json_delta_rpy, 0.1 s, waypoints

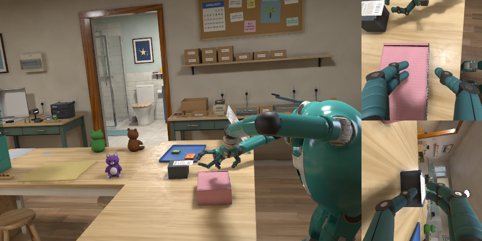R 633 -243 82, 92 38 -11, 12 0 99, 18, tips 0 -18 145, 12 17 146, -12 17 147. L 483 4 138, 14 -49 -86, -99 -5 -14, 53, tips 0 36 145, 12 -34 147, -12 -34 147. Base. Camera 479 1663 732, 13 -97 -21, -99 -11 -8

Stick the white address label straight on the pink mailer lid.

{"right": {"position": {"x": 35.0, "y": -0.1, "z": -4.4}, "thumb": {"thumb_x": 0.0, "thumb_y": 0.2, "thumb_z": 0.3}, "index": {"index_x": 0.0, "index_y": 0.3, "index_z": 0.1}, "middle": {"middle_x": 0.0, "middle_y": 0.0, "middle_z": -0.3}}, "left": {"position": {"x": 0.3, "y": 0.1, "z": -0.8}, "thumb": {"thumb_x": 0.0, "thumb_y": 0.7, "thumb_z": 0.2}, "index": {"index_x": 0.0, "index_y": -0.3, "index_z": 0.0}, "middle": {"middle_x": 0.0, "middle_y": 0.3, "middle_z": 0.2}}, "base": {"forward": 0.0, "left": -0.3, "turn_left": 0.0}}
